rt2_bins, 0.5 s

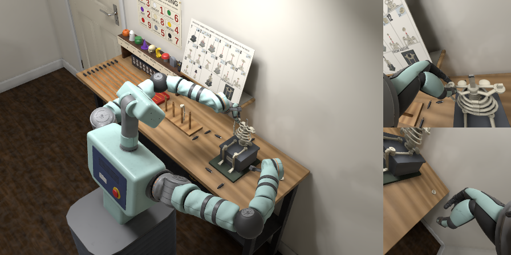R 483 -386 191, -1 1 -100, 99 16 -1, 14, tips 12 21 104, 13 59 105, 5 37 62. L 623 -54 234, 21 -34 -92, -85 -53 0, 5, tips 12 -26 105, 13 -50 106, 5 -38 54. Base. Camera -436 -876 1409, 50 54 -68, 74 -67 1

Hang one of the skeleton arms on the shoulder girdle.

0 128 128 128 128 128 128 210 128 128 128 128 128 128 128 128 128 128 128 128 128 128 128 230 127 136 130 127 120 130 128 128 128 128 128 128
